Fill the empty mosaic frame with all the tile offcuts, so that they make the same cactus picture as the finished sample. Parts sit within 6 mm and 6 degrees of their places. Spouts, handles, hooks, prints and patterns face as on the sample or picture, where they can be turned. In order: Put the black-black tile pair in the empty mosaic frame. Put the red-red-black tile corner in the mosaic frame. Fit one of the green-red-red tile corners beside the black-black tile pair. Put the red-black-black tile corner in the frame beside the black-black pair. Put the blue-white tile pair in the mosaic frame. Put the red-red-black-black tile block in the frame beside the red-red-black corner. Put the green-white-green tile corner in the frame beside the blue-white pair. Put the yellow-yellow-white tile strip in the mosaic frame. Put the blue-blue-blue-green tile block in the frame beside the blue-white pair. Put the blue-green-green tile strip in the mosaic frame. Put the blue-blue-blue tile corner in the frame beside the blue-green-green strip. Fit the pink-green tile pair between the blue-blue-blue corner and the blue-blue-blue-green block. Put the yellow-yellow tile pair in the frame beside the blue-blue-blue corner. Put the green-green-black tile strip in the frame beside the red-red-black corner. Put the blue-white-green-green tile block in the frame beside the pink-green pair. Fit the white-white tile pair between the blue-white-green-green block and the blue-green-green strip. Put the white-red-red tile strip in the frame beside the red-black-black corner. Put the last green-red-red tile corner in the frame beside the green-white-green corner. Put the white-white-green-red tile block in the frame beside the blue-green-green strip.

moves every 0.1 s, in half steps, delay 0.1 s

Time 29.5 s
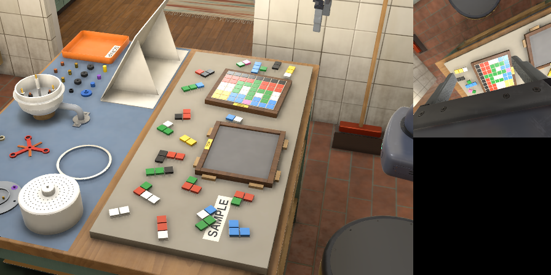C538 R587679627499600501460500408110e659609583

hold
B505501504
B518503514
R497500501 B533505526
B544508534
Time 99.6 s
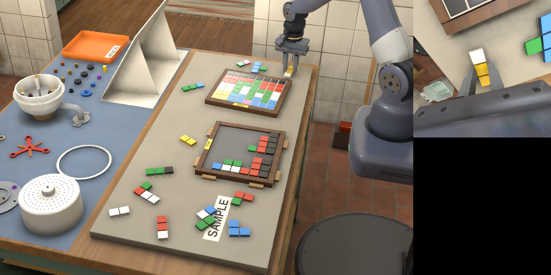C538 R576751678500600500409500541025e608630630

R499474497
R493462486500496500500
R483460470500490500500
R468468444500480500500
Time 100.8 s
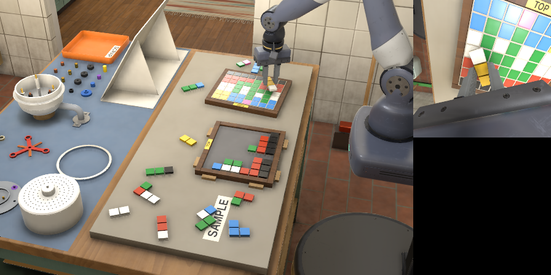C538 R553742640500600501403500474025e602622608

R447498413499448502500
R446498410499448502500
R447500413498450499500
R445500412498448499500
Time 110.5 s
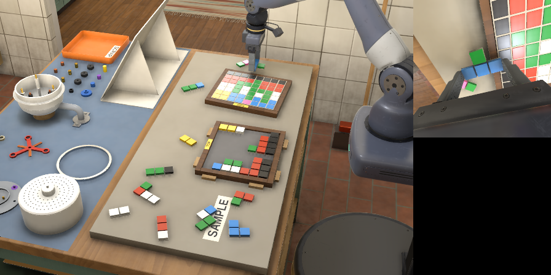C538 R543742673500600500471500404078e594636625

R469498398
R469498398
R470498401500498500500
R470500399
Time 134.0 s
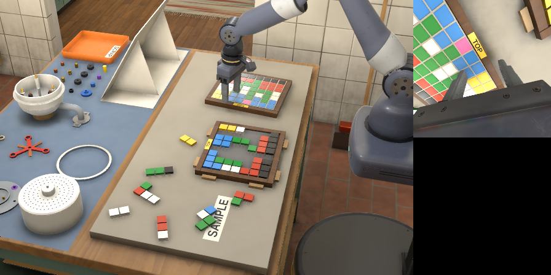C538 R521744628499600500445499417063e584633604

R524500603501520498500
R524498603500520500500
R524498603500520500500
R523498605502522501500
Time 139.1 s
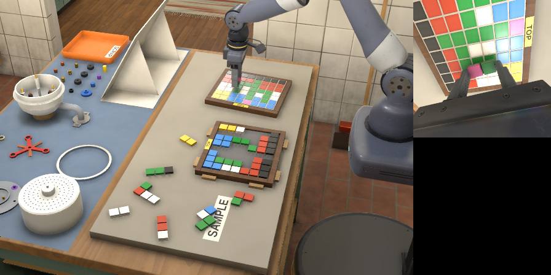C538 R526742643500600500481500402051e586634612

R482498393498442499500
R481498395497440501500
R481498395499440502500
R481498395500442500500
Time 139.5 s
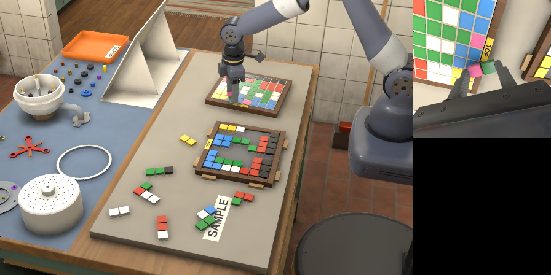C538 R521742619500600500526500404051e585631600

R479498394500440500500
R480498397497442501500
R481498395497440501500
R481498395500442500500
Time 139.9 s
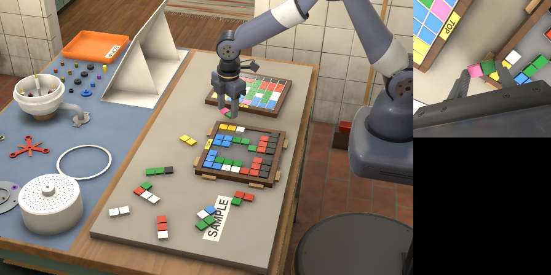C538 R516742596500600500566500425051e583631589

R481500395500444500500
R482502398498448499500
R482502407497458501500
R484506418499466502500
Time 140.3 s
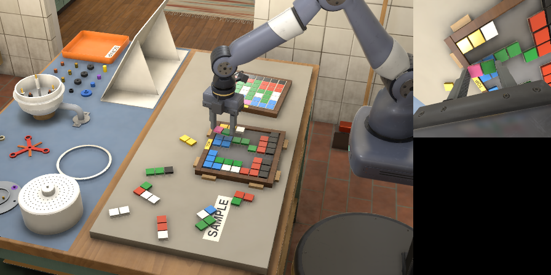C538 R511742571500600500592500460051e579633576

R490510443500478500500
R494512464498488499500
R498508484497494501500
hold
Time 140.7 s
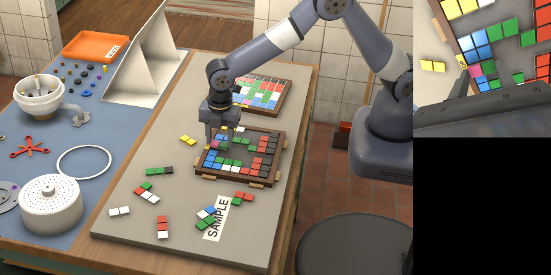C538 R509745562500600500596500471051e577636571

hold
hold
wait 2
R503498503
hold
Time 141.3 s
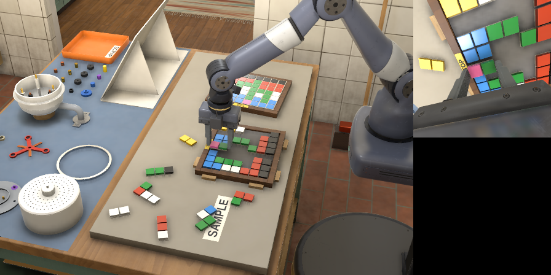C538 R509745562499600500596500471051e577636572

R503498503
hold
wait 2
R502502501
R502504501502500501500
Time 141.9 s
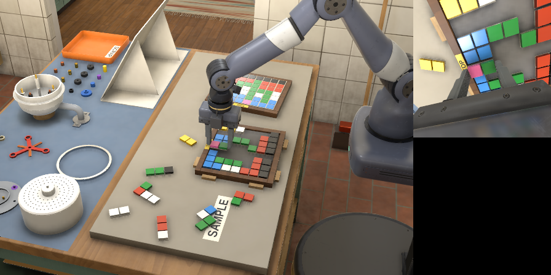C538 R509745562499600500596501471051e577636572

R502508501
R502512501
R502510501
R502506501
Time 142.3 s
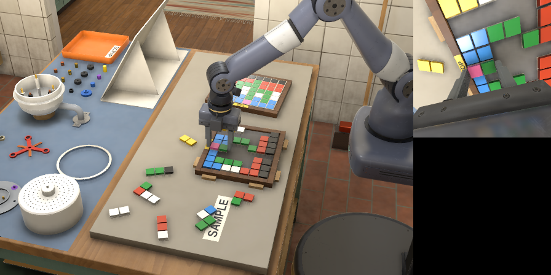C538 R509747562499600501596501471051e576637571

hold
hold
hold
R503498503500500500510
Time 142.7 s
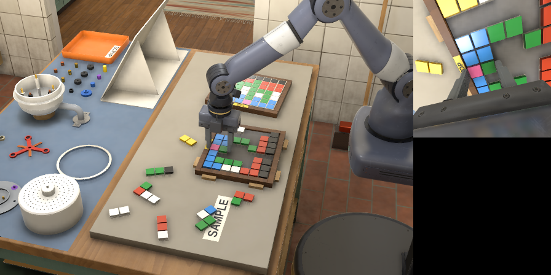C538 R509748562499600501596501471051e576637571

R503498503500500500506
hold
hold
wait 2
R502482501
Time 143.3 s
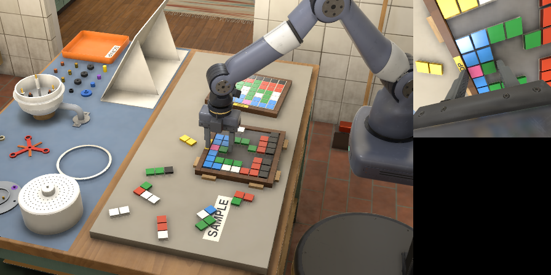C538 R509748562499600501596501471057e576637571

R502464501
R502454501
R502458501
R502474501
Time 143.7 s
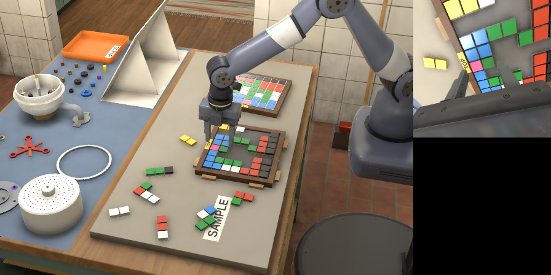C538 R509741562499600501596501471057e578635572

hold
hold
hold
B500502500
B500509500
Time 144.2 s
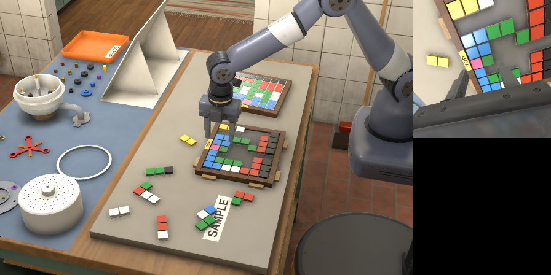C538 R509739562499600501596501471057e579633572

B499519500
B499530500
B500538501
B500546501
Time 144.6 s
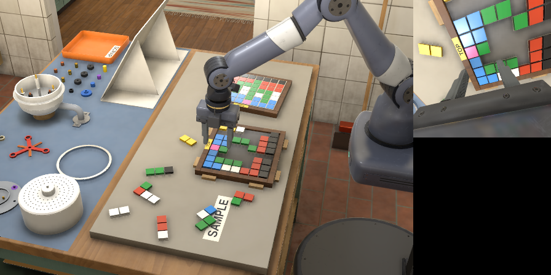C538 R507739553499600500596501471057e578633565

B499553501
B499559500
B499563501
B499566501
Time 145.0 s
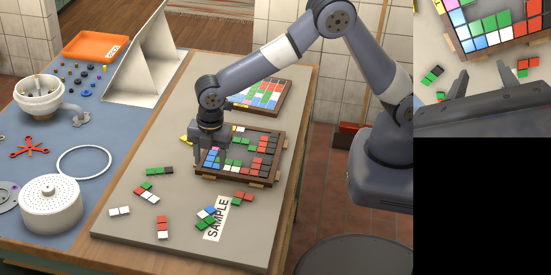C538 R500739526499600501596501472057e570633536

B499568501
B500567501
B500567501
B499563501
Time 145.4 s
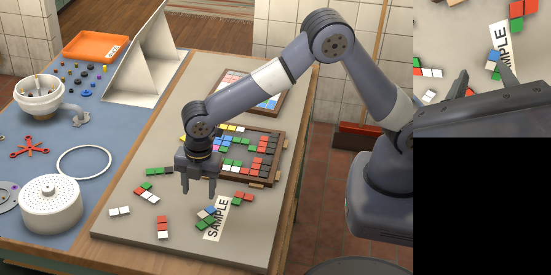C538 R493739500499600501596501472057e565633514

B499558500
B499552500
B500544501
B500536501
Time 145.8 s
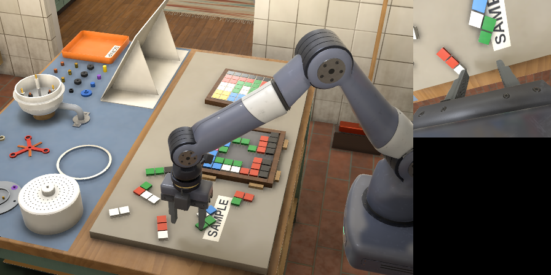C538 R487739474499600501596501472057e557633484

B500526500
B499518500
hold
hold
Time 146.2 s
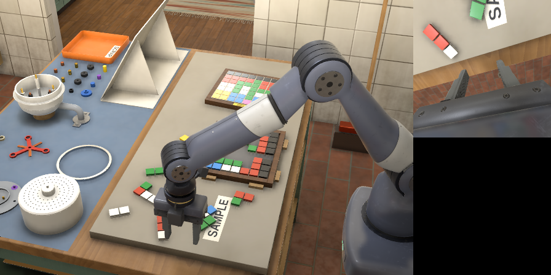C538 R485739466499600501596501472057e555633477

hold
hold
hold
R503496519500506500506
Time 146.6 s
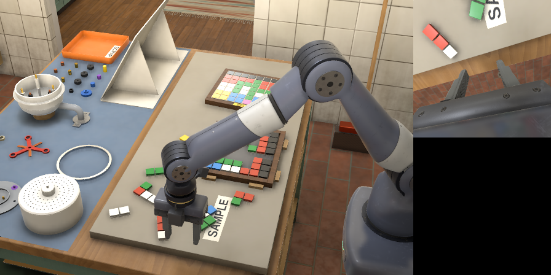C538 R485739466499600501596501472057e555633477

R502494540500516500500
R502494560500530500500
R502496573500546500500
R503498582500562500500
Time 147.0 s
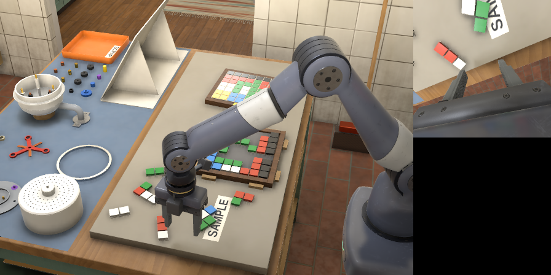C538 R485738478500600501588501452063e556632482

R503498587500576500500
R503498587500586500500
R503498587500594500500
R503498582502594501500
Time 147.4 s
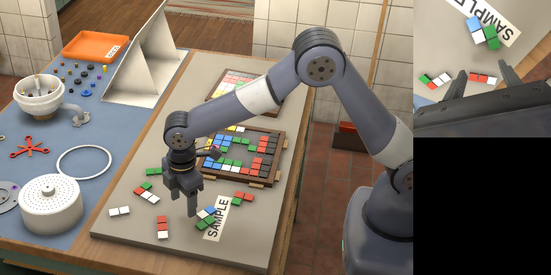C538 R485738494500600500550500414063e556632489

R502498584503594499500
R502498584500592500500
R502500584500594500500
R504500585500594500500
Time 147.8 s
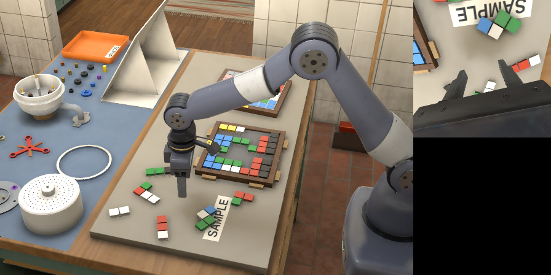C538 R485738513500600500482500402063e555634497

R502498584500594500500
R501498586500596500500
R502500584503594499500
R501498586503594499500
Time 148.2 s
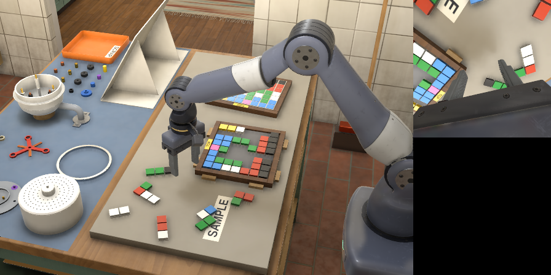C538 R485738531500600499421500438063e555636506

R502498584502594501500
R502498584501594503500
R502498584500592500500
R502500584500588500500
